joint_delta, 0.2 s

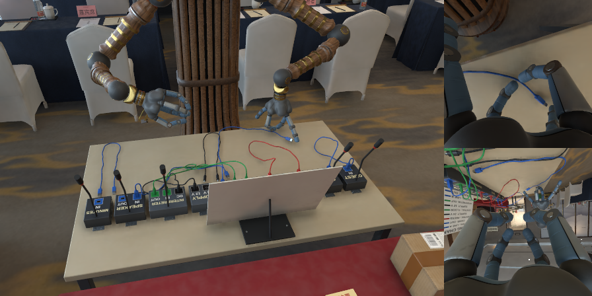R joints 93 48 -100 114 107 -69 -108, 528 -197 223, 10 90 -42, -59 40 70, 37, tips 0 -28 179, 29 0 179, 0 29 179, -29 0 179. L joints 74 66 -127 127 48 -78 3, 417 263 16, 0 -1 -100, -47 88 -1, 9, tips 0 15 162, 136 0 165, 0 -13 162, -137 0 165. Torso joints 385. Base. Camera 1774 -275 965, -79 15 -60, 19 98 0

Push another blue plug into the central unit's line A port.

R500500500500500500500501t500499499i500500500m500500500r501500500 L499500500500500499501507t500502501i509500493m500496501r491500493 B500500500
